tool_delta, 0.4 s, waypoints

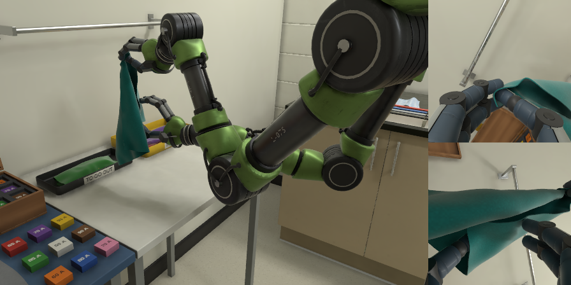R -204 308 1010, -86 -42 30, 39 -91 -15, 55, tips 0 -36 146, 12 36 147, -12 35 147. L -232 143 980, -82 7 57, 30 90 31, 0, tips 0 4 145, 12 -4 146, -12 0 147. Base. Camera 549, 1 37 93, 100 -2 0

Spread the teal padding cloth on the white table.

R500517497500500500499t500500500i500500500m500500500 L501500500500500501500t500471480i500523486m500524485
